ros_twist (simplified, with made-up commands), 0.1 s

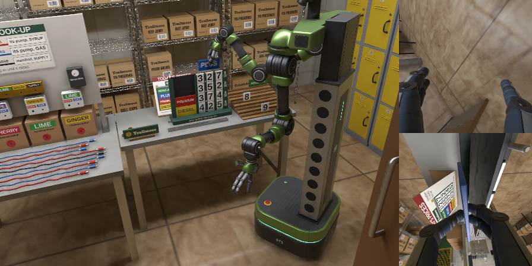R 707 -12 1095, 20 41 -89, -86 51 5, 1, tips 0 -9 145, 12 9 147, -12 10 146. L 86 562 693, 1 59 -81, -2 -81 -59, 126, tips 0 75 145, 12 -74 147, -12 -74 147. Base. Camera -593 1667 1760, 56 -66 -49, -78 -62 -6

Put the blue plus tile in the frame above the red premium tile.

right_twist: {linear: {x: 0.027, y: 0.240, z: 0.097}, angular: {x: -0.09, y: -0.02, z: -0.10}}
right_gripper: {position: 0.000}
right_thumb: {thumb_x: 0.000, thumb_y: 0.000, thumb_z: 0.000}
right_index: {index_x: 0.000, index_y: 0.000, index_z: 0.000}
right_middle: {middle_x: 0.000, middle_y: 0.000, middle_z: 0.000}
left_twist: {linear: {x: 0.000, y: 0.000, z: 0.000}, angular: {x: 0.00, y: 0.00, z: 0.00}}
left_gripper: {position: 0.126}
left_thumb: {thumb_x: 0.000, thumb_y: 0.000, thumb_z: 0.000}
left_index: {index_x: 0.000, index_y: 0.000, index_z: 0.000}
left_middle: {middle_x: 0.000, middle_y: 0.000, middle_z: 0.000}
cmd_vel: {linear: {x: 0.000, y: 0.000}, angular: {z: 0.00}}
